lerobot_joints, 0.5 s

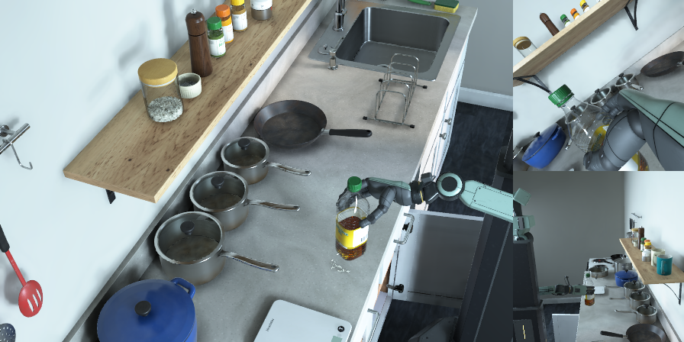R joints 94 -21 116 52 -32 25, 194 -452 187, 82 -48 -31, -51 -86 0, 68, tips 18 14 149, 27 101 150, 5 102 150, -16 101 145. Torso joints 842. Camera 1346 -137 1429, -66 -34 -67, -41 91 -6
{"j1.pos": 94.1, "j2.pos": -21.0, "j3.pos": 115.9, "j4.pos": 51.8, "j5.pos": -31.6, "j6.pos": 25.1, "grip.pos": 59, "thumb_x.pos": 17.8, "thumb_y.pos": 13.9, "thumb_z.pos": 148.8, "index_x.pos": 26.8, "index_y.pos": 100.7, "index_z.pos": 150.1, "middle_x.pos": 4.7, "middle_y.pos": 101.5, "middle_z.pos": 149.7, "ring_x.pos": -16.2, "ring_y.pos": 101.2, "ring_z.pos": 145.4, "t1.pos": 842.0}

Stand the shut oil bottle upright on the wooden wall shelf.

{"j1.pos": 83.9, "j2.pos": -17.1, "j3.pos": 130.8, "j4.pos": 16.9, "j5.pos": -39.6, "j6.pos": 63.1, "grip.pos": 46, "thumb_x.pos": 21.3, "thumb_y.pos": 38.0, "thumb_z.pos": 145.8, "index_x.pos": 26.9, "index_y.pos": 86.4, "index_z.pos": 148.9, "middle_x.pos": 4.9, "middle_y.pos": 93.1, "middle_z.pos": 148.6, "ring_x.pos": -16.2, "ring_y.pos": 96.7, "ring_z.pos": 145.6, "t1.pos": 842.2}
